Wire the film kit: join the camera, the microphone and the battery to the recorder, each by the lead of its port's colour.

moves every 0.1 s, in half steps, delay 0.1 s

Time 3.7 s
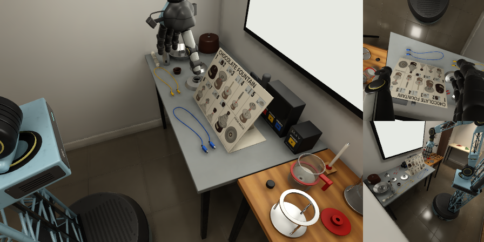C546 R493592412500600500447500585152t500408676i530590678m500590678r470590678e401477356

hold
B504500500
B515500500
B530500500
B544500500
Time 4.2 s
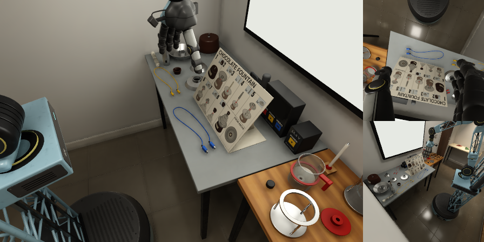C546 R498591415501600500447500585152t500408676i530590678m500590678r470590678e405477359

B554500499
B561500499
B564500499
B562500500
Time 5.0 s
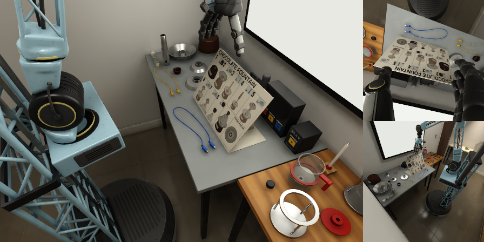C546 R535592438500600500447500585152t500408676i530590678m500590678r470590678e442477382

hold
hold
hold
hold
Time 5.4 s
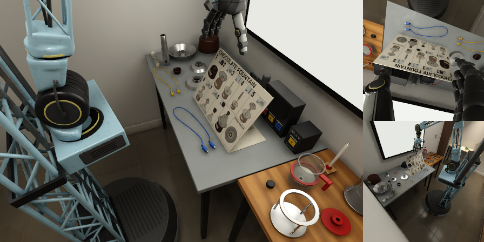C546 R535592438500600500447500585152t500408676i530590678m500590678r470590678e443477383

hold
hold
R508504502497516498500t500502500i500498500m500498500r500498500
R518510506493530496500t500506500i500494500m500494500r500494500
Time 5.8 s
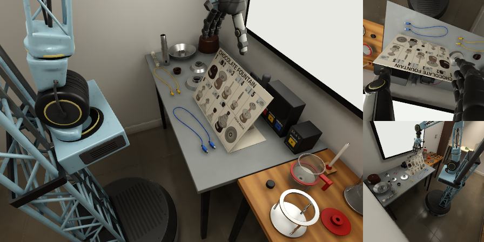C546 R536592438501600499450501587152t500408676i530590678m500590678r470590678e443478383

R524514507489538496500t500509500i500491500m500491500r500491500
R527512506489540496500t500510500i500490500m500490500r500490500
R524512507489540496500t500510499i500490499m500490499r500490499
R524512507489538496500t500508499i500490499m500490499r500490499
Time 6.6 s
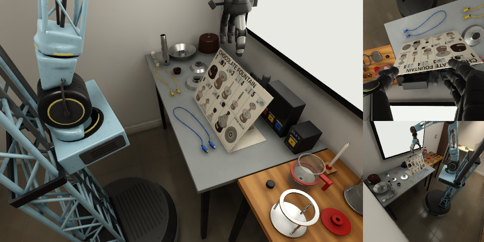C546 R546597440499599483503517599114t500427676i530565678m500565678r470565678e455484394

R526514508488538500500t500508499i500495500m500495500r500495500
R526514508489538503500t500508499i500495500m500495500r500495500
R524514507489540503500t500509500i500497500m500497500r500497500
R527514506489540503500t500500501i500499500m500499500r500499500
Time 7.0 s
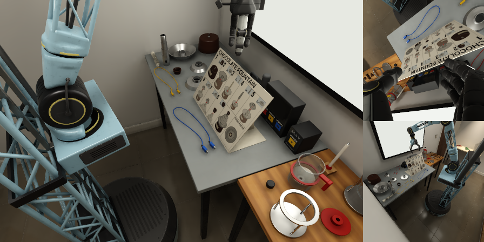C546 R550600442492597476529525592098t500436676i530558678m500558678r470558678e463490401

R525512505489538503500t500509501i500493500m500493500r500493500
R525512505490538506500t500500499i500498500m500499500r500499500
R526514503492538507500t500504499i500499500m500499500r500499500
R528514504492538507500t500505499i500498500m500498500r500498500
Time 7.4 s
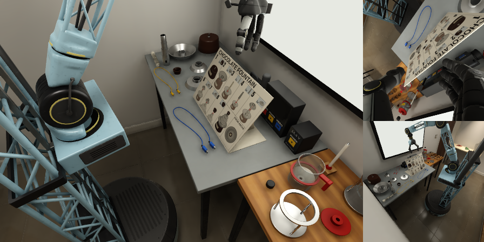C546 R555603443482595473552532579092t500440676i530554678m500555678r470555678e472497407

R528514504492538507500t500517499i500492500m500492500r500492500
R528514504491538508500t500502500i500501500m500501500r500501500
R526514503492540509500
R527512502492540509500
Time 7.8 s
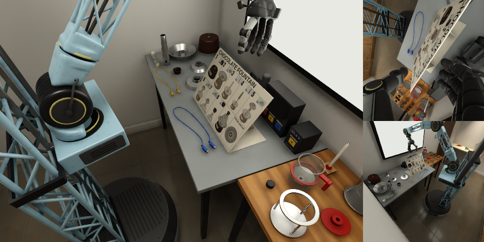C546 R560605444470592474569540560084t500446676i530553678m500553678r470553678e482507412

R526512503494538510500t500496500
R528514504494538510500
R526516503494540510500
R525512501497538510500
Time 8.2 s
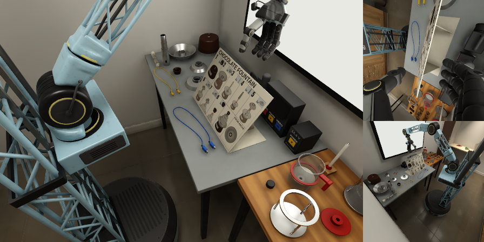C546 R566608445456588481581548534089t500443676i530555678m500555678r470555678e492517414

R515508502499524506500
hold
hold
hold
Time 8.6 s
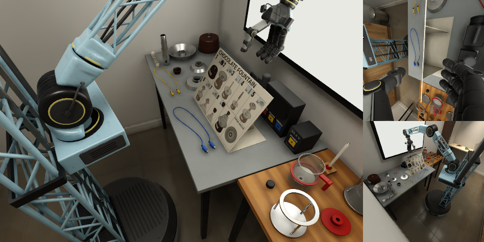C546 R567609445453587484582550528089t500443676i530555678m500555678r470555678e495521413

hold
hold
R487522495t500502500i500498500m500498500r500498500
R473546491t500506500i500495500m500495500r500495500
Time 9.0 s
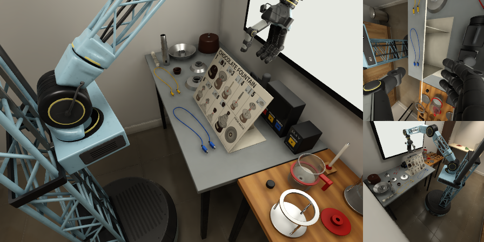C546 R567610445453587484582550528089t500443676i530555678m500555678r470555678e495521413

R463562488t500509500i500491500m500491500r500491500
R464562491t500511500i500489500m500489500r500489500
R464562491t500512500i500488500m500488500r500488500
R464560491t500512500i500488500m500488500r500488500
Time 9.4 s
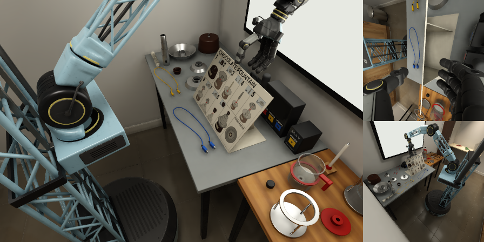C546 R558625442453587484582550528064t500455676i530542678m500542678r470542678e492518413

R468552491t500512500i500488500m500488500r500488500
R476542493t500503500i500499500m500499500r500499500
R486524496t500507499i500497500m500497500r500497500
Rt500501500
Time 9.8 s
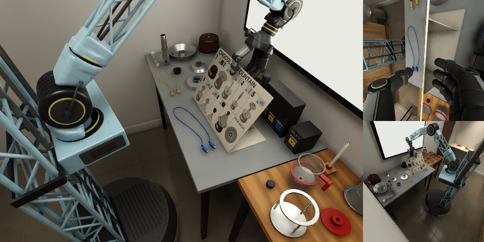C546 R554632441453587484582550528051t500462676i530536678m500537678r470537678e491517414

Rt500505500i500495500m500495500r500495500
Rt500504500i500495500m500495500r500495500
Rt500504500i500495500m500495500r500495500
Rt500505500i500495500m500495500r500495500
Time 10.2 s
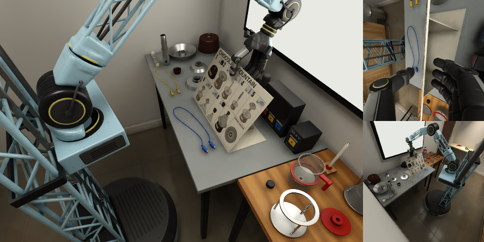C546 R554632441453587484582550528041t500466676i530531678m500531678r470531678e491517414

Ri500495500m500495500r500495500
Rt500504500i500495500m500495500r500495500
Rt500504500i500495500m500495500r500495500
Rt500504500i500495500m500495500r500495500
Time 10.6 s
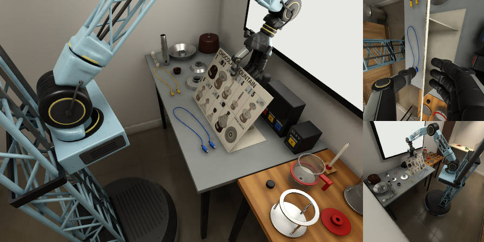C546 R554632441453587484582550528030t500471676i530524678m500525678r470525678e491517414

Rt500504500i500495500m500495500r500495500
Rt500504500i500495500m500495500r500495500
Rt500504500i500495500m500495500r500495500
Rt500504500i500495500m500495500r500495500
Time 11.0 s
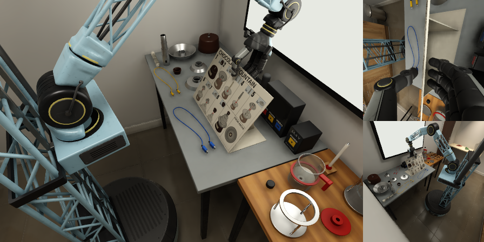C546 R554632441453587484582550528020t500476675i530519678m500519678r470519678e491517414

Rt500504500i500495500m500495500r500495500
Rt500504500i500495500m500495500r500495500
Rt500504500i500495500m500495500r500495500
Rt500504500i500495500m500495500r500495500
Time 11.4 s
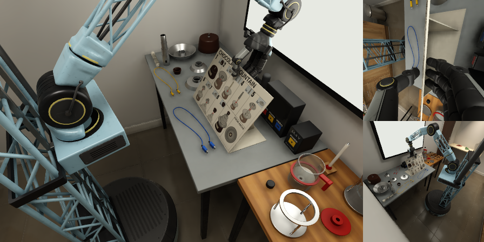C546 R554632441453587484582550528011t500480675i530514678m500514678r470514678e491517414

Rt500504500i500495500m500495500r500495500
Rt500504501i500495500m500495500r500495500
Rt500504501i500500499m500495500r500495500
Rt500504501i500501500
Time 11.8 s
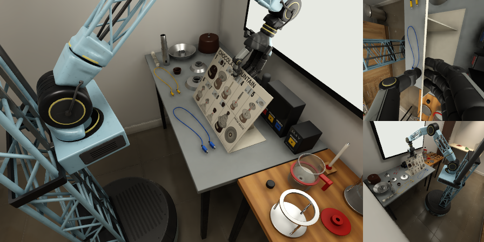C546 R554632441453587484582550528002t500484676i530509678m500509679r470509679e491517414

Rt500506500i500502500m500499500r500499500
Rt500507497i500496499m500496498r500496498
Rt500514493i500491497m500491496r500491496
Rt500521488i500487495m500486493r500486493
Rt500522488m500485493r500486493
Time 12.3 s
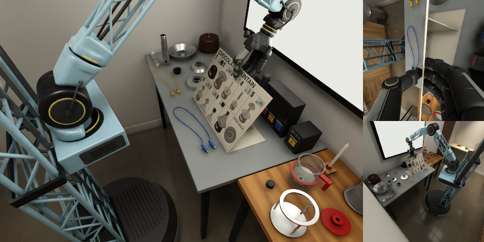C546 R554632441453587484582550528000t500487676i530508678m500508678r470508678e491517414

Ri500488495r500485493
Rr500486494
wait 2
R500496500
R500492500
R500490500
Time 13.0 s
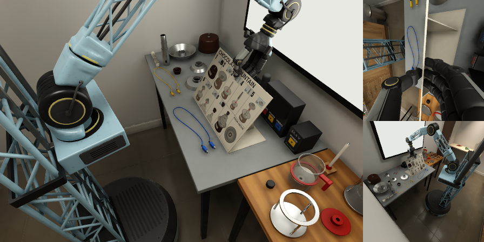C546 R554632441453587484582550529000t500487675i530508677m500508678r470507678e491517413

R500488500
R500488500
R500488500
R500488500499500502500
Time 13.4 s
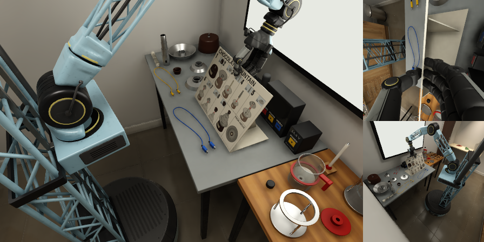C546 R554630441453587484582550528000t500487676i530508677m500508678r470507678e490516413

hold
hold
hold
R492480498
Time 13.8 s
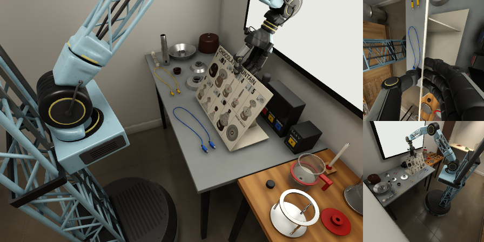C546 R554629441453587484582550528000t500487676i530508677m500508678r470507678e490516413

R482458499
R465434505500502500500
R448428514
R429434531499502502500
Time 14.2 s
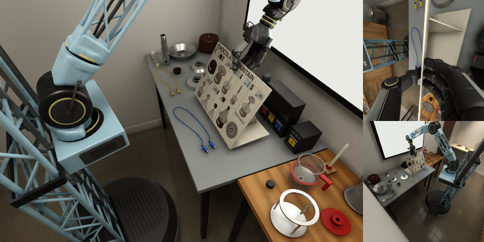C546 R550620442453587484582550528000t500487676i530508677m500508678r470507678e483508411

R414450545499502502500
R405474561499502502500
R404490567
R406498568499502502500
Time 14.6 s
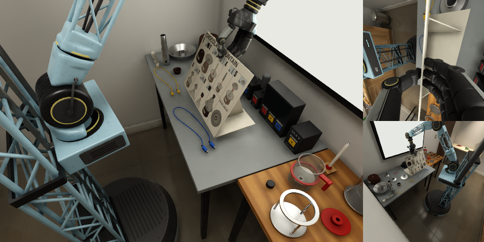C546 R532612451453587485583549526000t500487676i530508678m500507678r470507678e471499413

R406498568501504503500
R404496567
R403498569
R406498568499502502500
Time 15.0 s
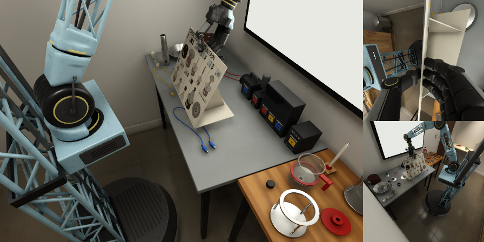C546 R513611465452587486583550525000t500487676i530508678m500507678r470507678e462495415

R404498567
R402496566500504500500
R401496563
R399498559e454486515
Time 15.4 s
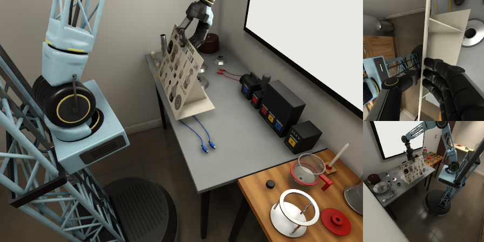C546 R493612479452587486584550523000t500487676i530508678m500507678r470507678e453492418

R399500555501502503500
R395500550
R392498547501504503500
R391498541
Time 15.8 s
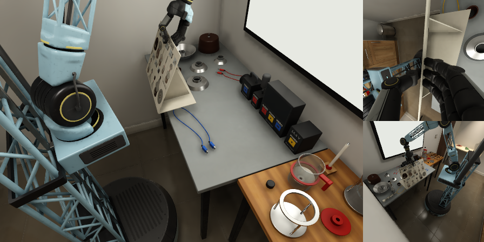C546 R472612490452587486584550523000t500487676i530508677m500507678r470507678e445489420

R389498537
R387500532500502500500
R386498529
R387498527500504500500
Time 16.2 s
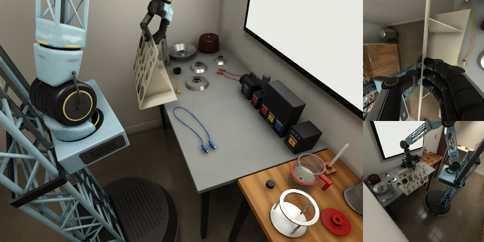C546 R446612498452587487584550521000t500487676i530508678m500507678r470507678e436486420

R387498527
R387500527
R387498527501502503500
R386500529
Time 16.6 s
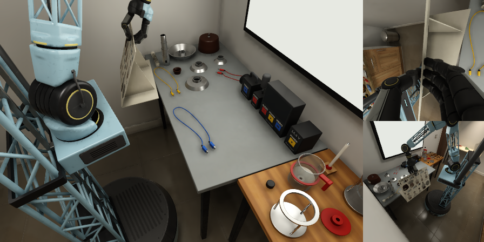C546 R426612503452587488585550520000t500487676i530508678m500507678r470507678e429485421

R387500527501504503500
R386502529
R395502525
R433500517
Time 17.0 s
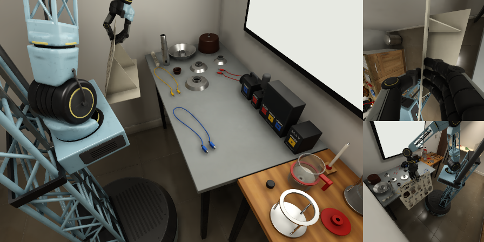C546 R402613509451586489585550518000t500487676i530508678m500507678r470507678e423485423

R474498506
R500496500502502501500
hold
hold
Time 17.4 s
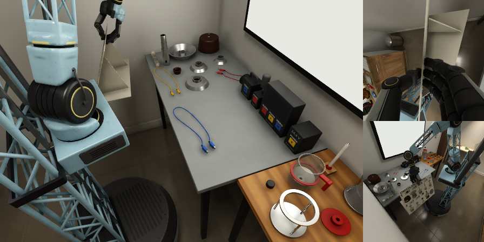C546 R396613511451587490585550518000t500487676i530508678m500507678r470507678e422485423

R460516509
R422536520499502502500
R405562524
R422578520
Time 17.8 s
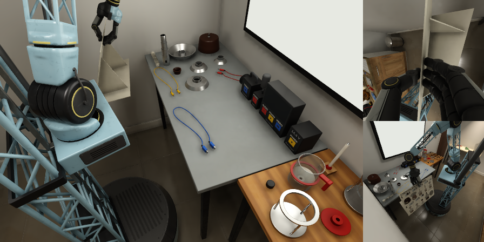C546 R384620514451586490585550517000t500487676i530508678m500507678r470507678e419488429

R450596510
R472608509502502501500e496544567
R488616505e502550568
R497616501e512554567
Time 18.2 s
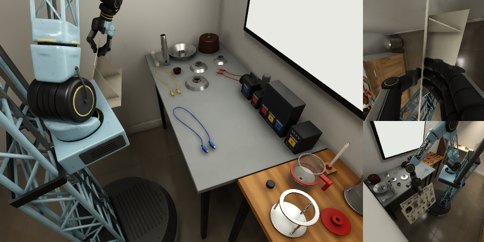C546 R376641516451586490585550517000t500487676i530508678m500507678r470507678e418497443

R501616498e521558568
R503616499e521564568
R500616500e522568566
R503616499
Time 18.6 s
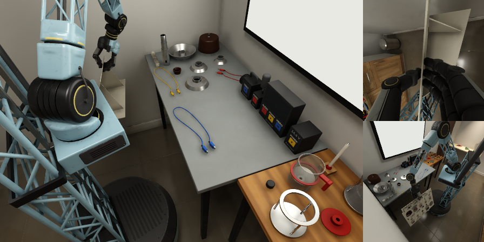C546 R376662516450586490585551517000t500487676i530508678m500507678r470507678e422510457

R502614501
R502616501
R500614500
R500614500
